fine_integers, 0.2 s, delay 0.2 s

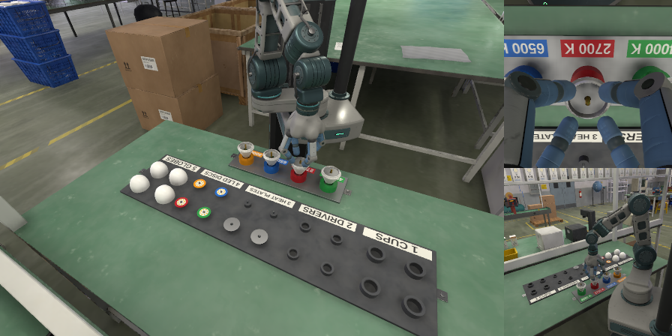R 332 -87 89, 0 0 -100, 97 23 0, 41, tips 0 -31 157, 29 0 156, 0 29 157, -29 0 156. Base. Camera 926 -265 575, -75 3 -66, 7 100 -3
33242,-8676,8904,19531,24595,10,4080,0,-3106,15698,2904,0,15632,0,2875,15654,-2937,0,15626,0,0,0

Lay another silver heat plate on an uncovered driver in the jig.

36767,-12968,11093,19534,24595,4,5220,0,-3503,15758,3526,0,15770,0,3542,15787,-3559,0,15764,1,0,1
